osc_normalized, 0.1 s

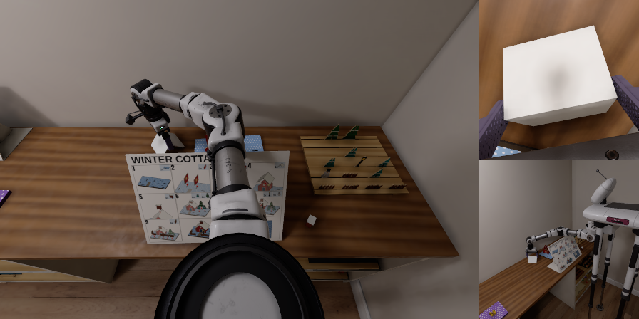R 822 312 49, -1 0 -100, 80 60 -1, 106. Base. Head 0 53. Camera 244 0 665, 61 0 -80, 0 -100 0

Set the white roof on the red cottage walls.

[0.000, 0.000, 0.000, 0.000, 0.000, 0.000, -0.80, 0.000, 0.000, 0.000, 0.000, 0.000]
